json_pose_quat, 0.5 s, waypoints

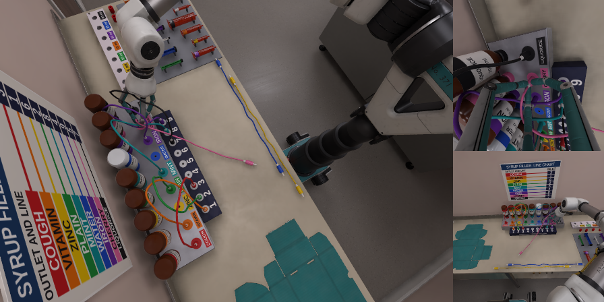R 712 -393 90, 43 16 -89, -72 65 -23, 5, tips 0 -7 198, 12 6 199, -7 2 198. Base. Camera 624 -16 784, -18 -20 -96, -88 48 7
{"arm": {"position": [0.712, -0.393, 0.090], "rotation": [0.233, -0.417, 0.878, -0.020], "gripper": 0.005, "thumb": [0.000, -0.007, 0.198], "index": [0.012, 0.006, 0.199], "middle": [-0.007, 0.002, 0.198]}, "base": [0.000, 0.000, 0.000]}

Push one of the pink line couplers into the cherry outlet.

{"arm": {"position": [0.711, -0.393, 0.088], "rotation": [0.225, -0.418, 0.880, -0.018], "gripper": 0.022, "thumb": [0.000, 0.014, 0.190], "index": [-0.016, -0.009, 0.186], "middle": [0.019, -0.011, 0.186]}}
